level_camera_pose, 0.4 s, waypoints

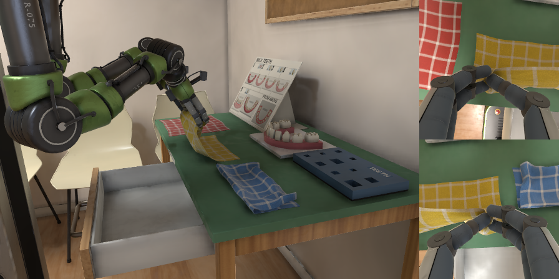R -32 238 945, 46 88 14, 29 0 -96, 0, tips 0 -7 142, 12 5 144, -12 5 144. L -94 239 1146, 45 88 14, 29 0 -96, 0, tips 0 5 141, 12 -6 144, -12 -6 144. Base. Camera 1147, -1 30 95, 100 4 0
R492560486546588514529500404000t500500500i500500500m500500500 L476560537545588514529500404000t500500500i500500500m500500500 B500500500

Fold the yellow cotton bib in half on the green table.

R489563485542590513529500404000t500513494i500489495m500490495 L473563536542590513529500404000t500488494i500510496m500511495
